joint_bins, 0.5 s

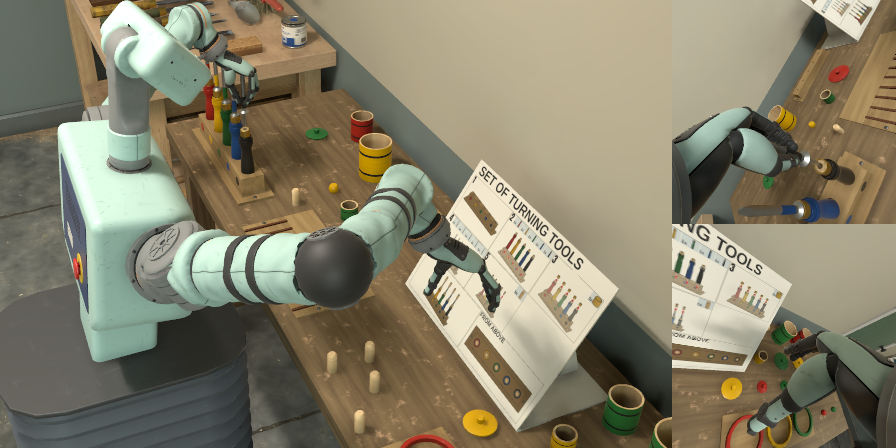R joints 133 88 -120 126 -134 92 -106, 463 -322 265, 0 0 -100, 78 -63 0, 81, tips 13 -10 103, 18 89 104, 3 90 105. L joints 5 61 44 115 124 -123 32, 370 472 242, 2 1 -100, -93 36 -1, 1, tips 13 -32 104, 20 -47 105, 5 -46 105. Torso joints 236. Base. Camera -120 -1206 1146, 32 75 -58, 92 -39 0

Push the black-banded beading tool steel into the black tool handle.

128 128 128 128 128 128 128 255 128 128 128 128 128 128 128 128 128 126 118 126 131 119 130 122 1 128 128 128 128 128 128 128 128 128 128 128 128 128
